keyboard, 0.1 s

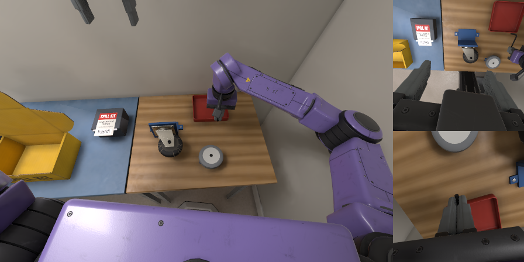R 84 510 357, 1 100 -1, -100 1 8, 5. L -191 184 397, 0 100 0, 100 0 -9, 94. Base. Head 5 60. Camera 658, 0 87 49, 100 0 0

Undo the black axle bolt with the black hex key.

R> x5 B 0 0 2.5
